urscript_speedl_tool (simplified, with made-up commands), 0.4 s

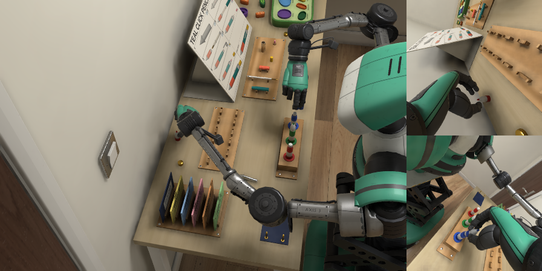R 231 1154 1034, -4 100 -6, -13 -7 -99, 7, tips 15 36 124, 24 56 125, 6 60 125, -10 42 56, -22 42 51. L -146 1234 1005, -46 87 15, -31 0 -95, 25, tips 15 -27 124, 24 -67 125, 6 -66 125, -10 -41 66, -21 -39 60. Base. Camera 1298, -5 78 62, 100 6 0

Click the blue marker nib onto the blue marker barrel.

right: speedl(in_tool([-0.003, 0.010, 0.016, 0.01, 0.00, -0.02]), a=5)
right: rq_move(255)
right: set_thumb([0.000, 0.000, 0.000])
right: set_index([0.000, 0.000, 0.000])
right: set_middle([0.000, 0.000, 0.000])
right: set_ring([0.000, 0.000, 0.000])
right: set_little([0.000, 0.000, 0.000])
left: speedl(in_tool([0.000, 0.000, 0.000, 0.00, 0.00, 0.00]), a=5)
left: rq_move(190)
left: set_thumb([0.000, 0.000, 0.000])
left: set_index([0.000, 0.000, 0.000])
left: set_middle([0.000, 0.000, 0.000])
left: set_ring([0.000, 0.000, 0.000])
left: set_little([0.000, 0.000, 0.000])
set_base([0.000, 0.000, 0.000])
